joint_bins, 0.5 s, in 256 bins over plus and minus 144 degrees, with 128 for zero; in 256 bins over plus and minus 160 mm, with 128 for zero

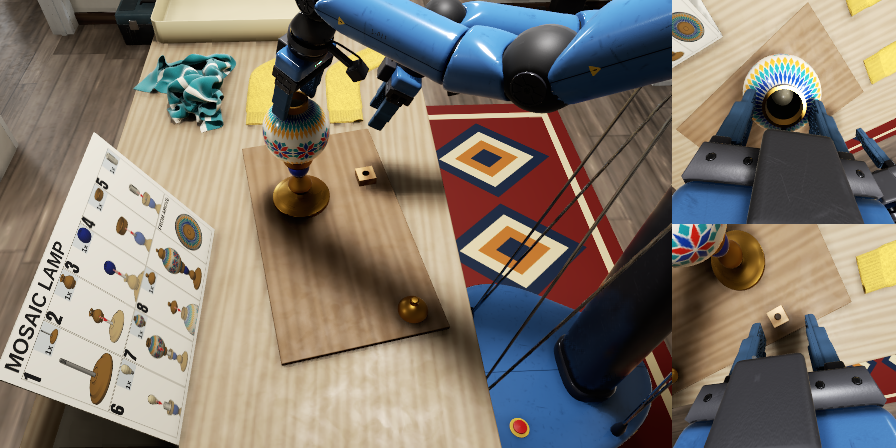R joints 7 -15 112 0 -71 0, 434 -260 173, 43 -5 -90, -13 -99 0, 50. L joints -38 41 55 0 -79 -1, 591 -188 267, 23 -19 -95, -63 -78 0, 66. Torso joints 827. Base. Camera 545 563 848, -2 -63 -78, -100 4 0

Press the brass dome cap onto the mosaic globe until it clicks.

128 128 128 128 128 128 136 128 127 134 128 123 128 166 128 128 128 128
